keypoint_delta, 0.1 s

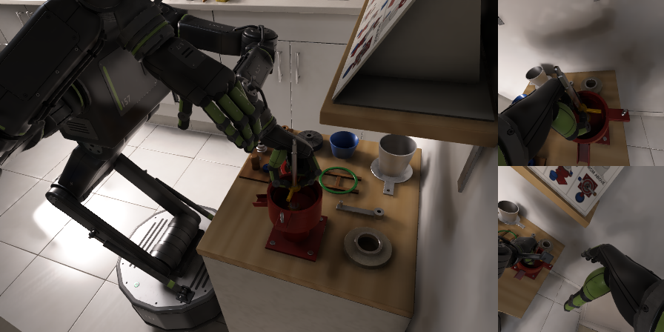R -76 293 403, 0 100 0, 93 0 -37, 96, tips 15 -12 123, 21 106 124, 4 106 125, -13 107 122, -28 104 102. L 44 527 491, -1 92 -38, -100 -4 -6, 10, tips 18 -28 107, 18 -62 108, 6 -44 68, -10 -42 60, -21 -41 55. Base. Camera 686, -7 68 73, 99 10 0

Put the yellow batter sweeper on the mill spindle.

R500500500 L500514500505501501496500500t500499499i500504498m500500500r500501500l500500500 B500500500
